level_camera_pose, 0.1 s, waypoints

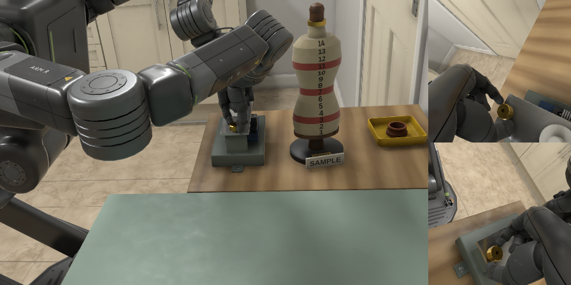R -1 421 841, 0 100 0, -46 0 89, 14, tips 15 26 124, 15 68 125, 7 44 74, -10 40 66, -21 39 59. L 16 421 997, 0 100 0, -68 0 -74, 14, tips 15 -27 124, 15 -68 125, 6 -43 73, -10 -40 65, -22 -39 59. Base. Camera 518, -5 48 88, 99 10 0
R500605460500600500454500589014t500500500i500500500m500500500r500500500l500500500 L504605499500600500432500426014t500500500i500500500m500500500r500500500l500500500 B500500500

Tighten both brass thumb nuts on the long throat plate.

R500605460500600500435500576006t500505500i500493500m500500499 L504605499500600500451500413007t500495500i500504500l501500499
